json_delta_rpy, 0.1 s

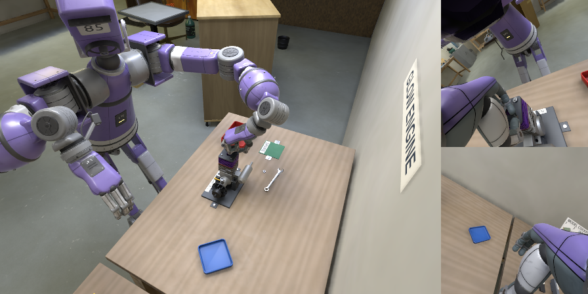R 428 -273 261, 0 0 -100, 100 -1 0, 69, tips 15 5 125, 21 89 125, 4 89 126, -12 89 122. L 507 126 160, 0 1 -100, 88 48 0, 3, tips 18 -34 106, 18 -58 109, 6 -45 63, -10 -43 55. Base. Camera 876 -425 796, -46 58 -68, 79 61 -1

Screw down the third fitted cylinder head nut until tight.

{"left": {"position": {"x": 0.3, "y": 0.4, "z": -0.6}, "rotation": {"roll": 0.2, "pitch": 0.0, "yaw": 12.0}, "grip": 0.06, "thumb": {"thumb_x": 0.0, "thumb_y": -1.1, "thumb_z": 0.0}, "index": {"index_x": -0.9, "index_y": -0.5, "index_z": 0.7}}}
